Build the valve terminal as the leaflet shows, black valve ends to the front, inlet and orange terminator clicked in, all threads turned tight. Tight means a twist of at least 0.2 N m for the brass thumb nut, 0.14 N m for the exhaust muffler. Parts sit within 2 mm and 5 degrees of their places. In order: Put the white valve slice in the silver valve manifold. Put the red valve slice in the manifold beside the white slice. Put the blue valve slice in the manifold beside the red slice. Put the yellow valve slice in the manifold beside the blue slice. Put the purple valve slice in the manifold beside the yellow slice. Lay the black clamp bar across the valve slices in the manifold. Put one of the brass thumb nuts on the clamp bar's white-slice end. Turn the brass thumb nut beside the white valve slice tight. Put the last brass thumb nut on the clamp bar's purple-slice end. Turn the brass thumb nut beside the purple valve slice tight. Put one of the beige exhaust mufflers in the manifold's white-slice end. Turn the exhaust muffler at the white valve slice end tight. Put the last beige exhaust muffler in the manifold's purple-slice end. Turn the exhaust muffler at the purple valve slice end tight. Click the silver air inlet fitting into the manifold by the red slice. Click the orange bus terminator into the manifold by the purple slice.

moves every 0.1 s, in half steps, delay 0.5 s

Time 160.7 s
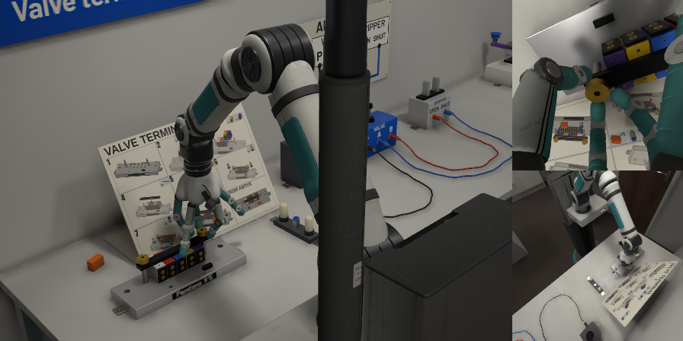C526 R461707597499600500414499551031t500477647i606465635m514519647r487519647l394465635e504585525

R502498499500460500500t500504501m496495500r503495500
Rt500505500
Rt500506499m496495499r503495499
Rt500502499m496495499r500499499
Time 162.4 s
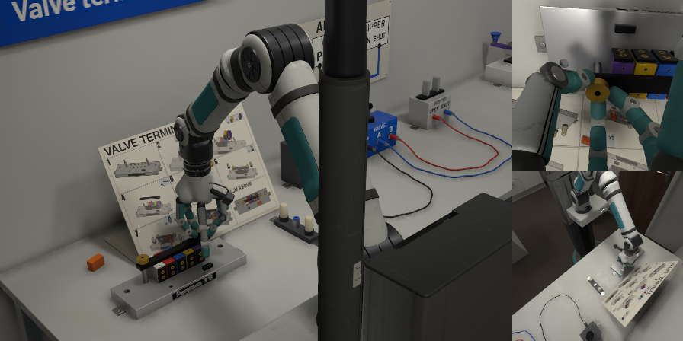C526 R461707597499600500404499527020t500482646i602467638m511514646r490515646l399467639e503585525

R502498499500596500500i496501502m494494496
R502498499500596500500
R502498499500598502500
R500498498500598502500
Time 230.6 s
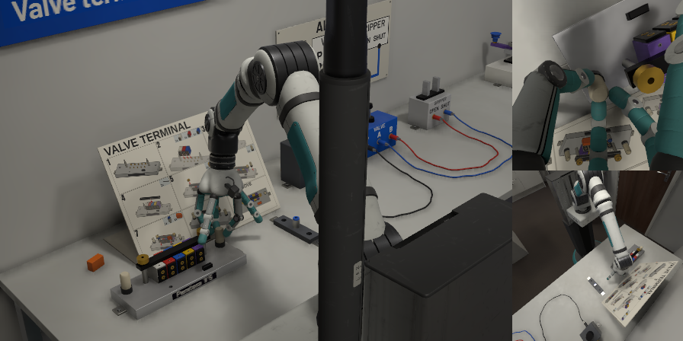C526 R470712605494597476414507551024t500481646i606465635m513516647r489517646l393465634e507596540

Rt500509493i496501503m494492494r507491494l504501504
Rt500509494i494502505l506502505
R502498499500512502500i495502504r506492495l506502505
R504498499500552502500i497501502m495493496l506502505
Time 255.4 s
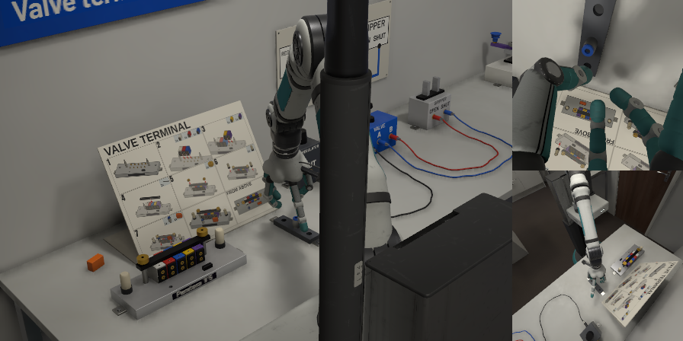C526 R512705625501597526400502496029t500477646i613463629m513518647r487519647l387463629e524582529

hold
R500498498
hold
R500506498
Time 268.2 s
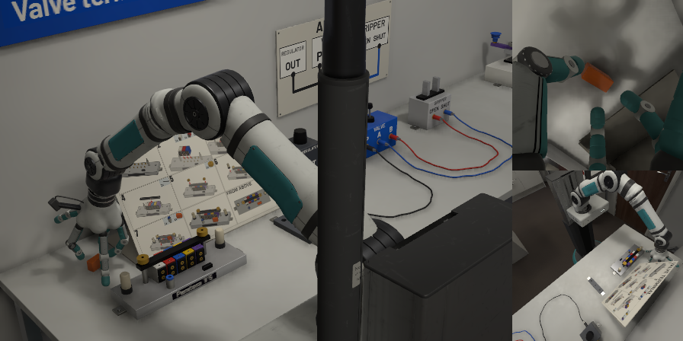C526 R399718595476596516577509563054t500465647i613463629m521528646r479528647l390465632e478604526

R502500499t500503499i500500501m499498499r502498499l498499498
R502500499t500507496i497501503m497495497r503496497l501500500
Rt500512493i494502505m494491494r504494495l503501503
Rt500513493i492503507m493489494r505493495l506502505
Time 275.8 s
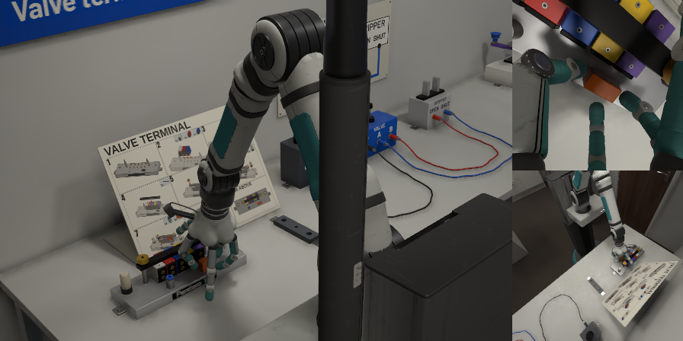C526 R464717580484597520592507538047t500468646i606465635m519528647r483522645l395466636e508576514

R566400492505500497500t500490500m506509500r494509500l496499496
R594422489505500495500t500489500m507509500r493510500
R609454487508502494500t500488500m507509500r493510500l497499498
R613482486506502493500t500488500m507510500r493510500
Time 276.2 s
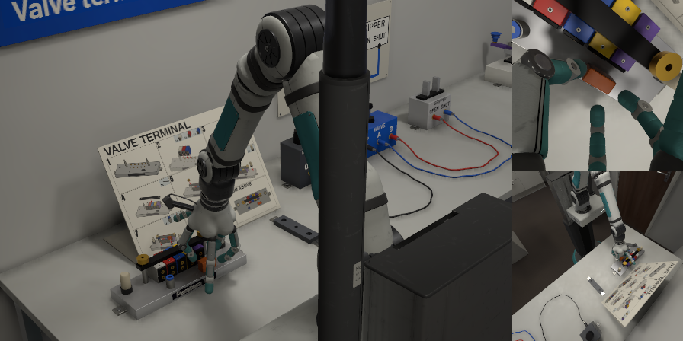C526 R464710580484597520592507538048t500468646i612464630m519526647r481525646l390464632e511573510

R596502488503502495500t500489500m507510500r493510500l497499497
R572512492503502497500t500489500m507510500r493510500
R547512495
R526510496500500498500r497504500
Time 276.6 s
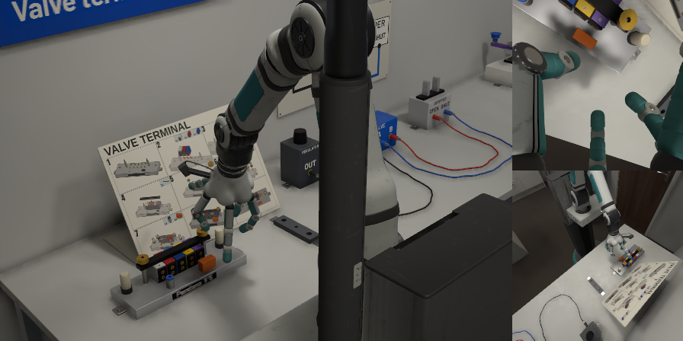C526 R478690579485596524593505537069t500457647i613464629m525535647r475534646l390464632e523565493

R511504499
hold
hold
hold
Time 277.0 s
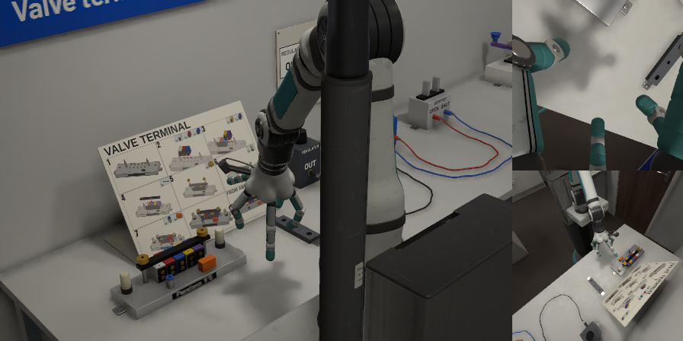C526 R498689576488595528593501536097t500443647i613464629m533546647r467546647l387463629e530563485

R502500500
hold
hold
hold
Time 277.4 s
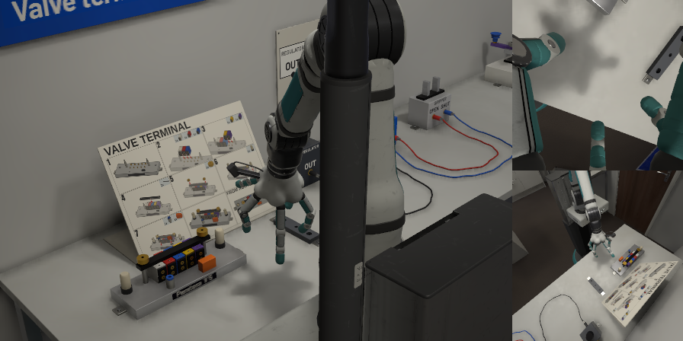C526 R501690576489595529593500536106t500439647i613464629m536549647r464550647l387463629e530563484

hold
hold
hold
hold
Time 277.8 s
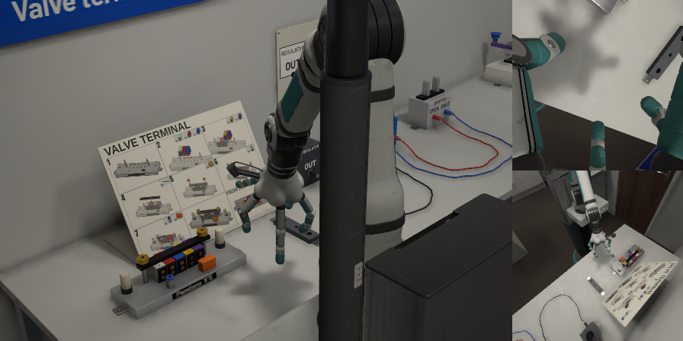C526 R501690576489595529593500536106t500439647i613464629m536549647r464550647l387463629e530563484

hold
hold
hold
hold
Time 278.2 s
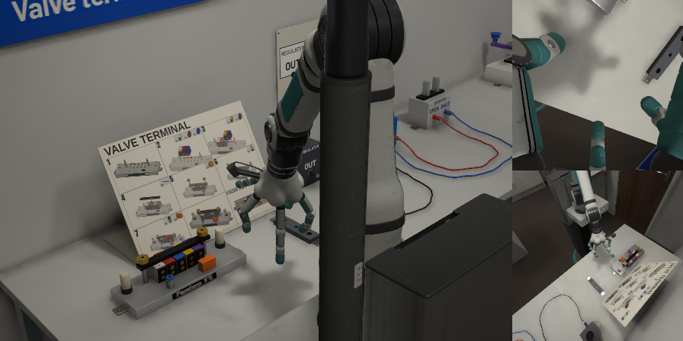C526 R501690576489595529593500536106t500439647i613464629m536549647r464550647l387463629e530563484

done
